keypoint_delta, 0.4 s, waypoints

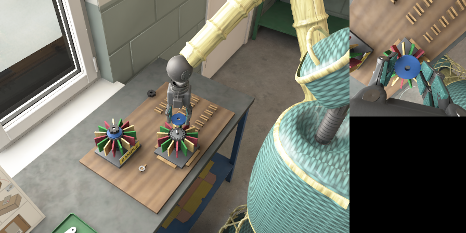R 17 866 816, 0 100 0, 99 0 -13, 56. Camera 1046, 0 73 69, 100 0 0

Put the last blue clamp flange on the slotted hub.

R500502492504500499495500501
